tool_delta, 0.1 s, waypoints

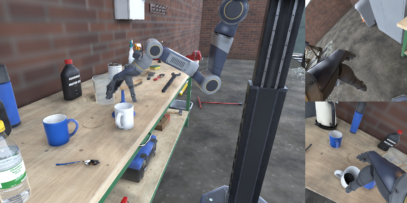R -127 288 778, -8 96 -25, -96 -1 29, 96, tips 15 -12 123, 21 106 124, 4 106 125, -13 107 122, -28 104 102. L 333 83 410, 0 100 0, 32 0 95, 96, tips 15 12 123, 21 -106 124, 4 -106 125, -13 -107 122, -28 -104 102. Camera 422, 0 36 93, 100 -1 0

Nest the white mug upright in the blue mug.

R495494499500500500500 L501500500500500500500
